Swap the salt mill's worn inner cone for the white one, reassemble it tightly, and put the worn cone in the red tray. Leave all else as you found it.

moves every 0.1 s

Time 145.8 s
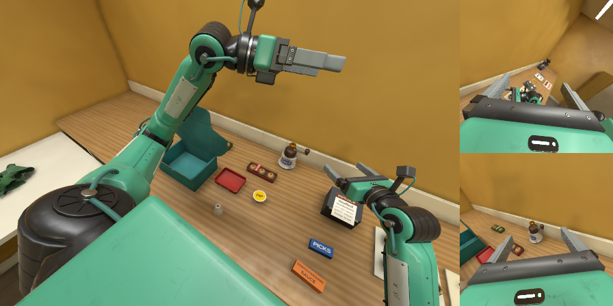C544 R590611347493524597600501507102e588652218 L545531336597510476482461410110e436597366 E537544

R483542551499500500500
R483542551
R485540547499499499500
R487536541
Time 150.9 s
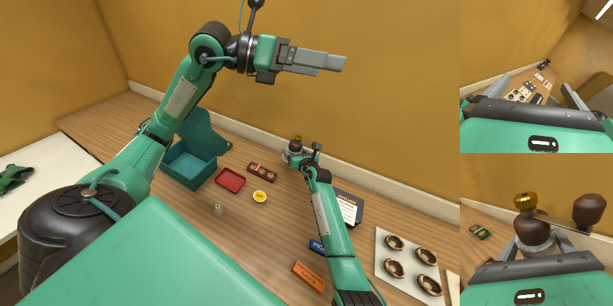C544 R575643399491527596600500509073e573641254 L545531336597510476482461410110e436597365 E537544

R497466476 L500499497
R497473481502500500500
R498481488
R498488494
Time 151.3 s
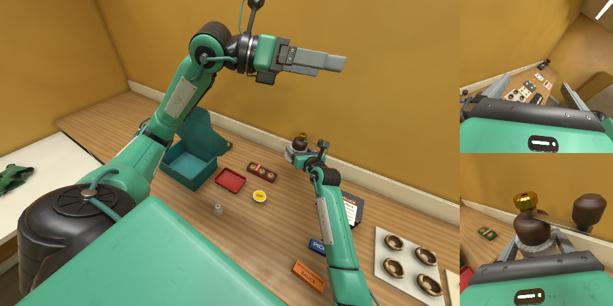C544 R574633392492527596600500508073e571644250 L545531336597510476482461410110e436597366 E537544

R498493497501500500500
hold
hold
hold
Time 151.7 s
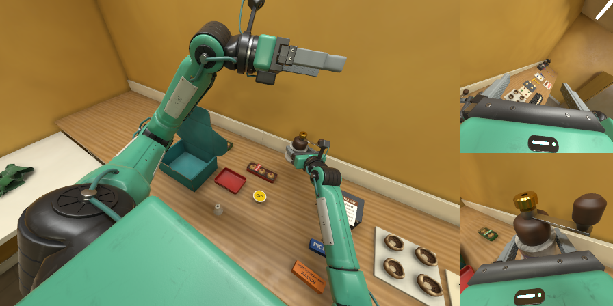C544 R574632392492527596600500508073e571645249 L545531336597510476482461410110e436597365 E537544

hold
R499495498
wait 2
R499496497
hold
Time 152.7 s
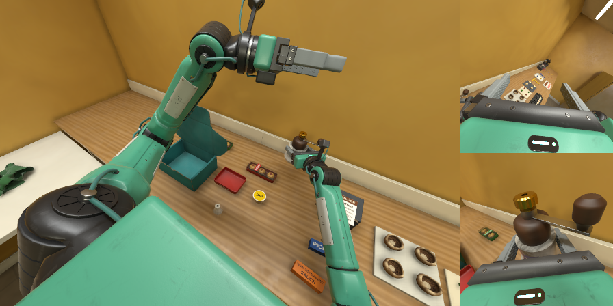C544 R574632391492527596600500509073e572645248 L545531336597510476482461410110e437597364 E537544

B489463502
B486452502
B484443503
B483439503
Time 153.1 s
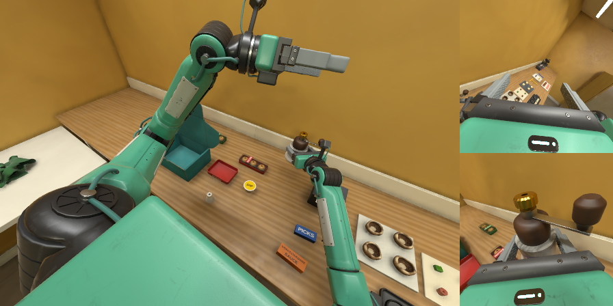C544 R574632391492526596600500508073e571645249 L545531335597510476482461410110e437597365 E537544

B482438503
R498497500 B482439503
B484443503
B486450503
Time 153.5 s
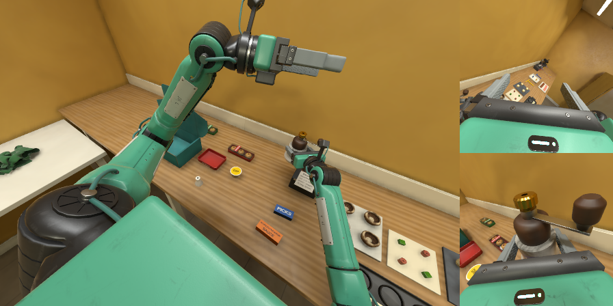C544 R573632392492526596600500509073e571645250 L545531336597510476482461410110e435597366 E537544

B489460502
B492472501
B496486500
hold
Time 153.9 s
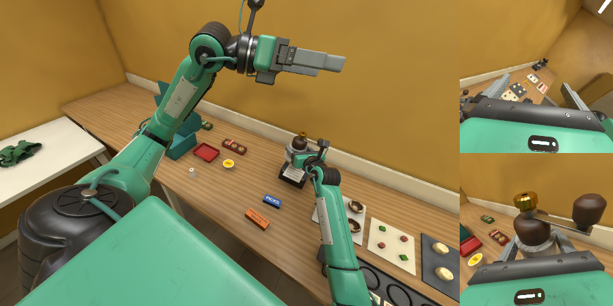C544 R573632392492526596600501509073e570645251 L545531336597510476482461410110e434597367 E537544

hold
hold
hold
hold
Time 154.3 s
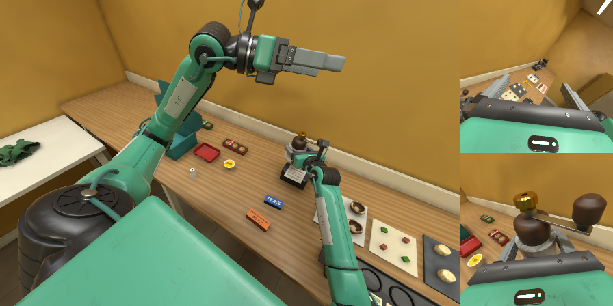C544 R573632392492527596600500509073e571645249 L545531336597510476482461410110e436597365 E537544

hold
hold
hold
hold
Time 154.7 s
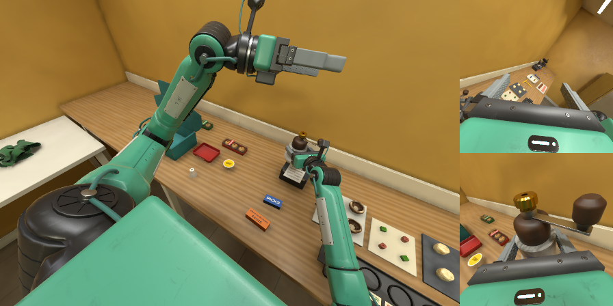C544 R573632392492526596600500509073e571645250 L545531336597510476482461410110e436597365 E537544

hold
R490499494501496500500
R477503491501491500500
R462507487501485500500
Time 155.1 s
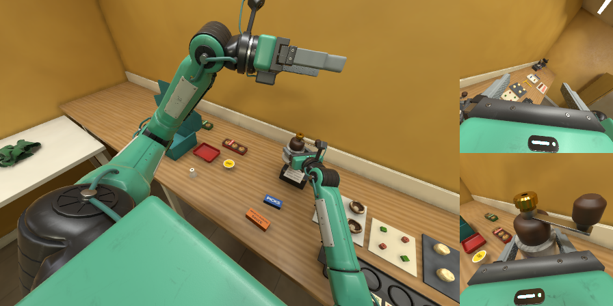C544 R569633391486526595599500514073e572645248 L545531336597510476482461410110e436597365 E537544

R452509485501480500500
R444512482500477500500
R442513481501476500500
R440514479501475500500e511493505
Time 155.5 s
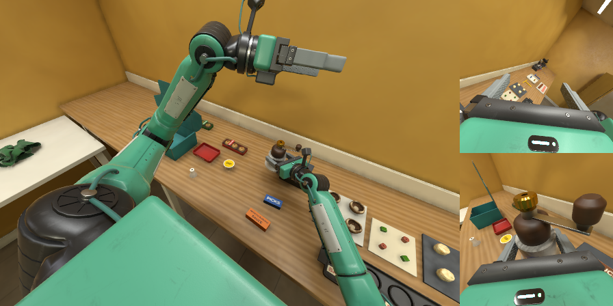C544 R547639385458526587590500544073e581643246 L545531336597510476482461410110e436597365 E537544

R441514479501475499500e501494509
R444515480501477500500
R451516482501480500500
R464515486500484500500
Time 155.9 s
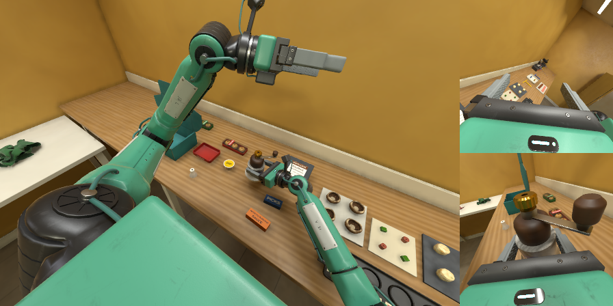C544 R524647378432526569571500570073e580642249 L545531336597510476482461410110e436597365 E537544

R474512489500488500500
R482513492501492500500
R486514492501494501500
R490515494500496501500
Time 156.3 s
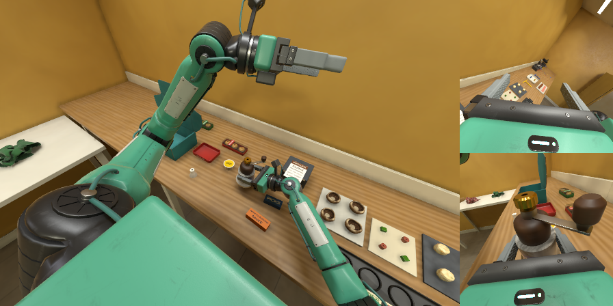C544 R515654375424526559561499579073e575642251 L545531336597510476482461410110e436597365 E537544

R493516495500497500500
R496514497
R499511498
R501505498
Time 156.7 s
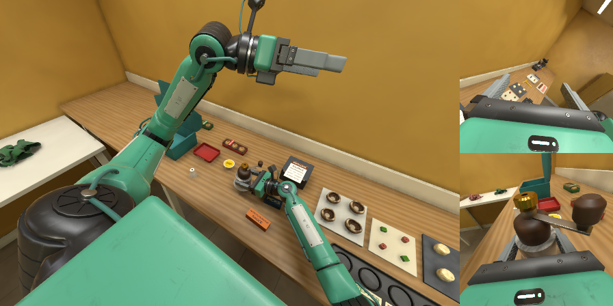C544 R513662375422526557559500581073e572643251 L545531336597510476482461410110e436597365 E537544

R501500498
hold
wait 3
R501498498
R502498498
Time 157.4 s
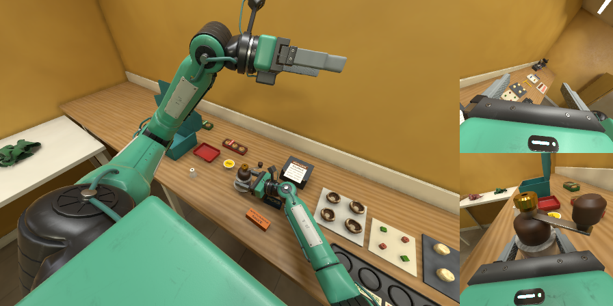C544 R513663375422526557559500581073e572643251 L545531336597510476482461410110e436597365 E537544

hold
hold
L498509503504497505460
L494521509508495510460
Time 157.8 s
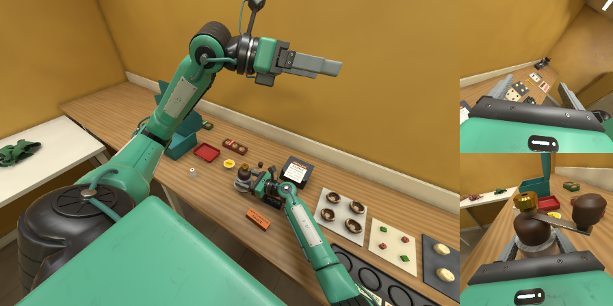C544 R513663375422526557559500580073e572643252 L544534337597515479486464408087e435597366 E537544

L489534516512492516460
L486546522515490523468
L482557527516489529500
L478563531515490534500
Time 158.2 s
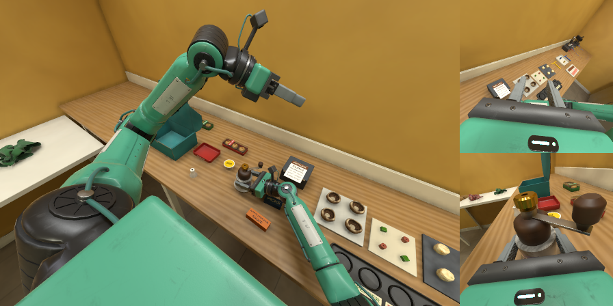C544 R514663375422526557559500580073e572643252 L538555348587549498508483402044e424589365 E537544

L475566532513491536500
L474566532510492537500
L474566530505494537500
L474564528501496536500
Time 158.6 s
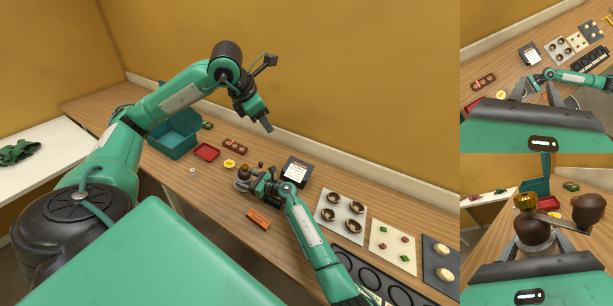C544 R514663375422526557559500580073e572643252 L528583362550585513520503402044e421584366 E537544

L477558523498497531500
L479553519496498527500
L482548515494498523500e504497502
L485544513493498519500e503495502
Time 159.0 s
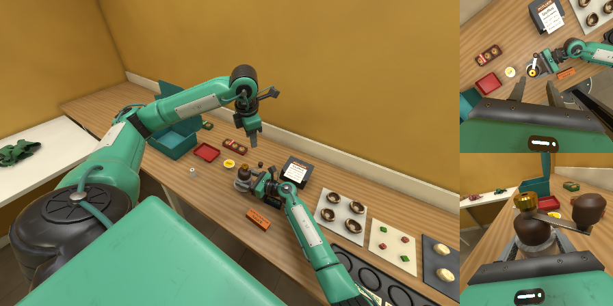C544 R514663375422526557559500580073e572643251 L519605370515599508521504402044e423584366 E537544

L487540510493499515500e502493502
L490538507494500512500e502499501
L494529505496500507500e502502500
L497519501498499503500
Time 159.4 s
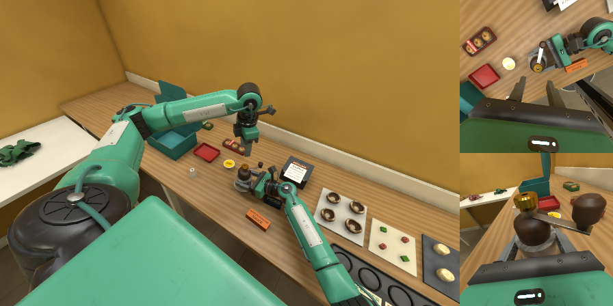C544 R514663375422526557559500580073e572643251 L515620374500600500521500402044e423583367 E537544

L499509499500500501500
hold
hold
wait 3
L501497496
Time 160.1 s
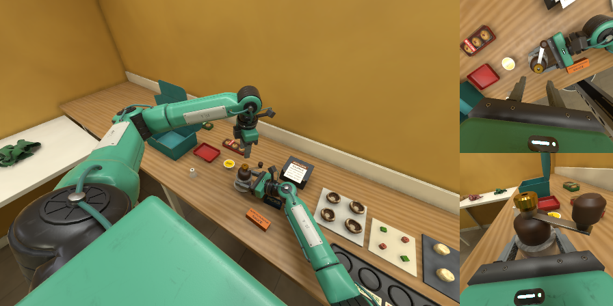C544 R514663375422526557559500580073e572643251 L515622374500600500521500402044e423584367 E537544

hold
hold
L501498498
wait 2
L500500498500504500500
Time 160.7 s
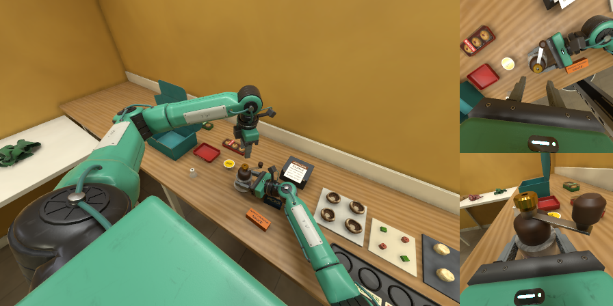C544 R514663375422526557559500580073e572643251 L515621373500600500521500402044e424584367 E537544

L500501498500511500500
L500502498500520500500
L501503497500529501500
L501505497500536501500
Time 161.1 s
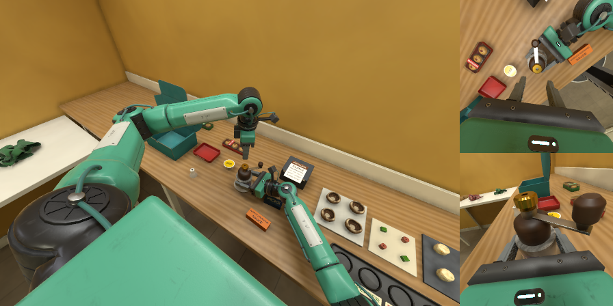C544 R514663375422526557559500580073e572643251 L516623373499600500488500401044e424584367 E537544

L501506498500542500500
L501506498500545500500
L501506498500546500500
L501506497500546500500
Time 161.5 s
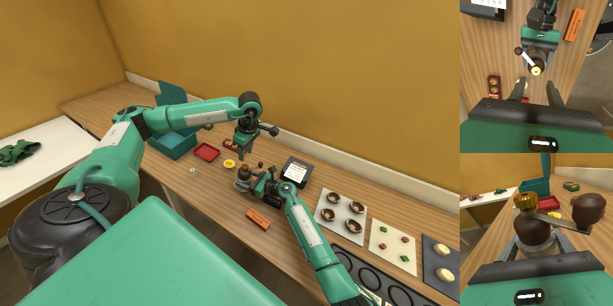C544 R514663375422526557559500580073e572643251 L516626373500600500431500428044e423584367 E537544

L501506498500546500500
L501506498500546501500
L501506498501546501500
L501506497501547500500
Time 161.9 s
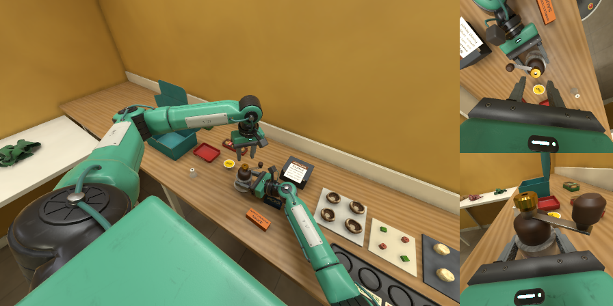C544 R514663375422526557559500580073e572643251 L516629373500600500401500486044e423584367 E537544

L500506497500547500500
L500506498500546500500
L501506498500546500500
L501506498500546501500
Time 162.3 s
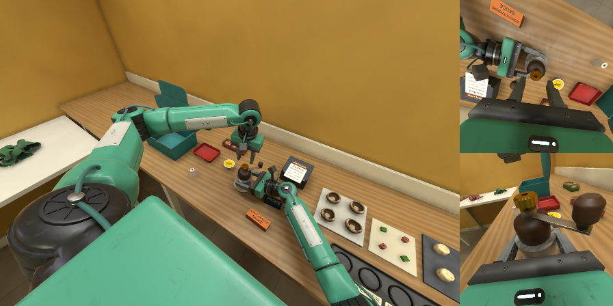C544 R514663375422526557559500580073e572643251 L516632372500600500414500550044e423584366 E537544

L501506498500545501500
L501506498500541500500
L501505497500536500500
L500503497500527500500
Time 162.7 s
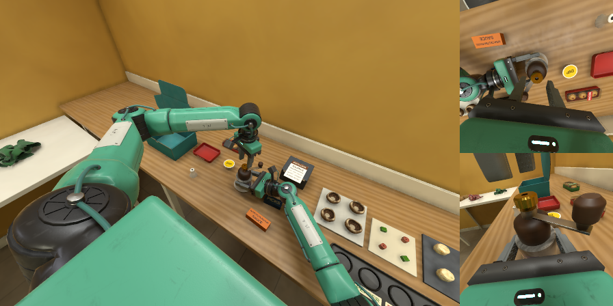C544 R514663375422526557559500580073e572643251 L516635372500600500454500589044e423584367 E537544

L501501498500519500500
L501500498501510500500
L501499498501504500500
hold
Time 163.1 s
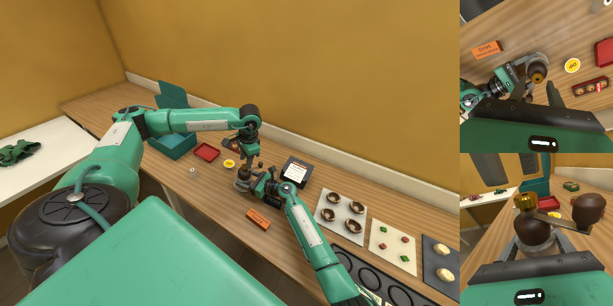C544 R514663375422526557559500580073e572643251 L517636372500600500466500594044e423584367 E537544

hold
L500500499
L500505499
L500510499
L500512499
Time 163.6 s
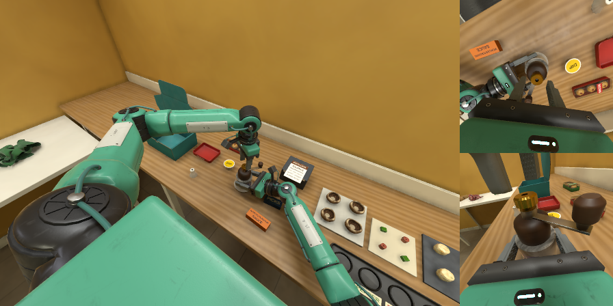C544 R514663375422526557559500580073e572643251 L517638373500600500466500594044e423584366 E537544

L500512499
L500511498
L500508498
L501504498500500500500
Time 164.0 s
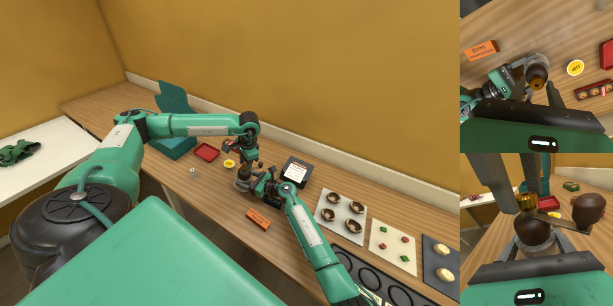C544 R514663375422526557559500580073e572643251 L516643373500600500466500594044e423586366 E537544

L501501498500500500477
hold
hold
hold
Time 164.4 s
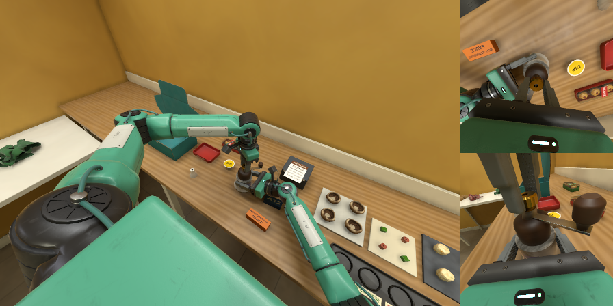C544 R514663375422526557559500580073e572643251 L517644373500600500465500594029e423586366 E537544

hold
hold
L500499498500487500490
L500499498500473500500e502499501
L500499498500459500500
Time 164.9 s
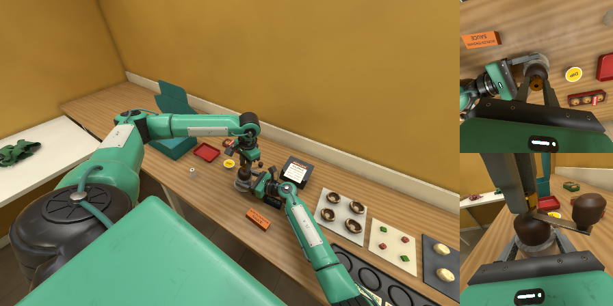C544 R514662375422526557559500581073e572643251 L517643373500600500443500582029e423586366 E537544

L500498498500450500500
L500498498500445500500
L500498498500444500500
L500498498500444500500
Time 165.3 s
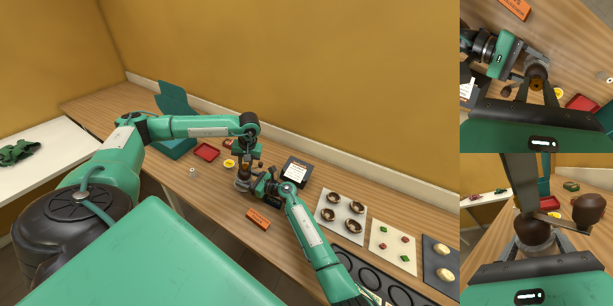C544 R514662375422526557559500581073e572643251 L517643373500600500402500519028e423588365 E537544

L500498498500445500500
L500498498500445500500
L500498498500444500500
L500498499500444499500
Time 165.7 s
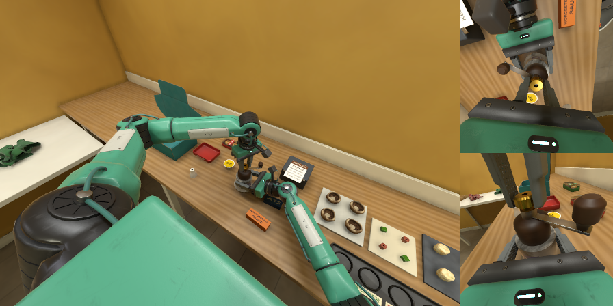C544 R514662375422526557559500581073e572643251 L517643373500600500418500443028e423591365 E537544

L499498499500444499500
L500498498500445500500
L500498498501445500500
L500498498501445500500
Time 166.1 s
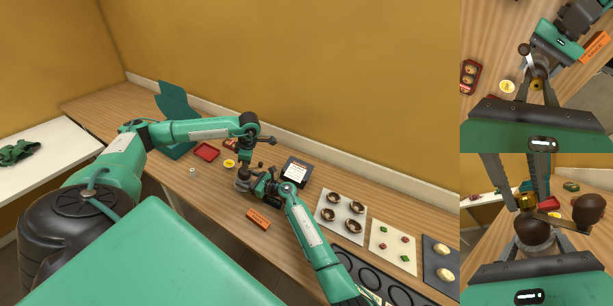C544 R514662375422526557559500581073e572643251 L517643373500600500483500401028e423594364 E537544

L500498499500445500500
L500498499500444500500
L500498498501444500500
L500498498501445500500
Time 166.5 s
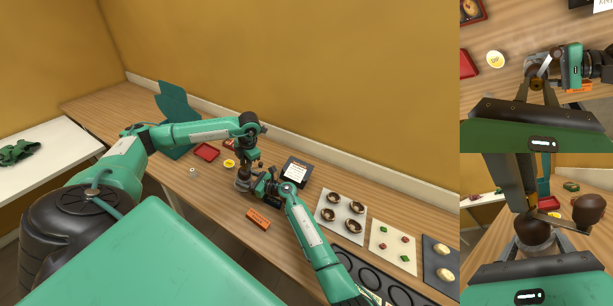C544 R514662375422525557559500581073e572643251 L517643373500600500559500419028e424597363 E537544

L499498498501445500500
L500498499501444500500
L500498499501444500500
L500498499501444500500e502506498
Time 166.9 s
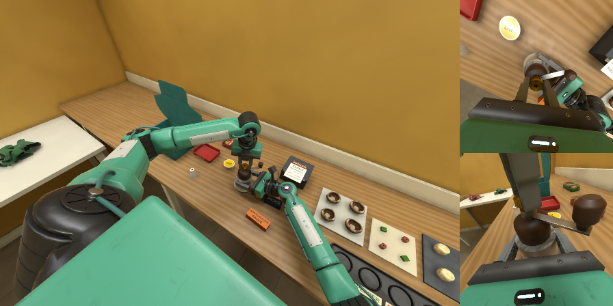C544 R514662375422526557559500581073e572643251 L516643373500600500599500486028e424601361 E537544

L500498498501445500500
L500498498500445500500
L500498498500445500500
L500497498500444499500
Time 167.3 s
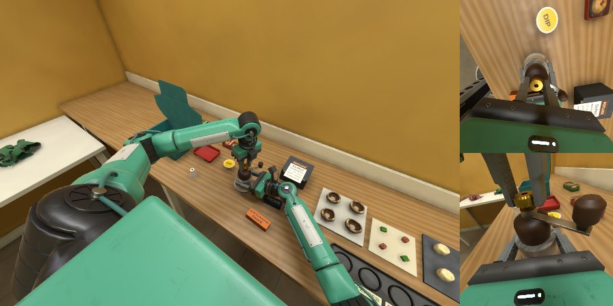C544 R514663375422526557559500580073e572643251 L516643373500600500580501560028e425604360 E537544

L500497498501448499500
L500497499501467500500
L500498499500487500500
hold
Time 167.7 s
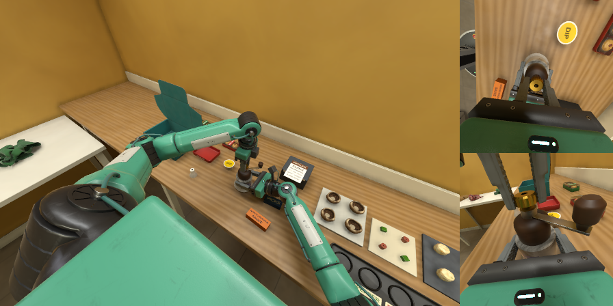C544 R514663375422526557559500580073e572643251 L516643373499600500550501587028e426608359 E537544

hold
L500498498501523500512
L500498498500546500500
L500498498500557500500
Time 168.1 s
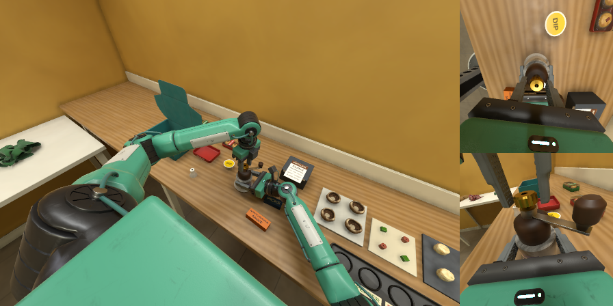C544 R514663375422526557559500580073e572643252 L516643373500600500581501559040e425605359 E537544

L501499498500558500500
L501499498500558500500
L500498498500558501500
L500499498500558501500
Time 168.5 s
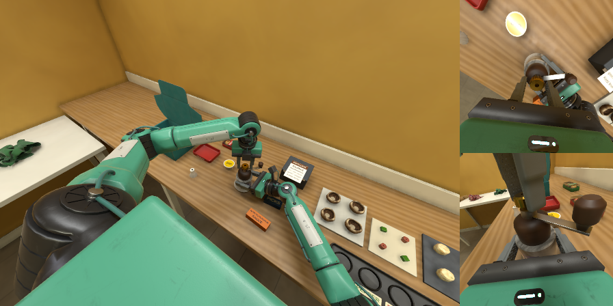C544 R514663375422526557559500580073e572643251 L516643373499600500598501480040e424601361 E537544

L500499498500558500500
L500499498500558500500
L500498498500558500500
L500498498500558500500
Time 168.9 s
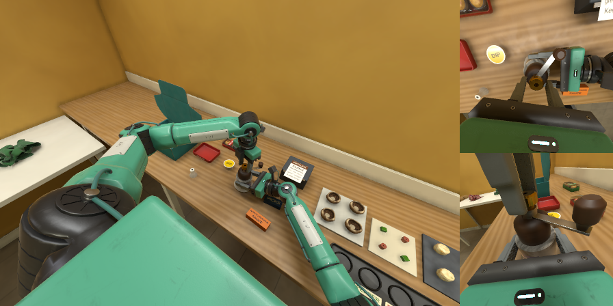C544 R514663375422526557559500580073e572643251 L516643373500600500551500414040e424597363 E537544

L500498499500558500500
L500499498500558500500
L501499498500558500500
L500499498500558500500
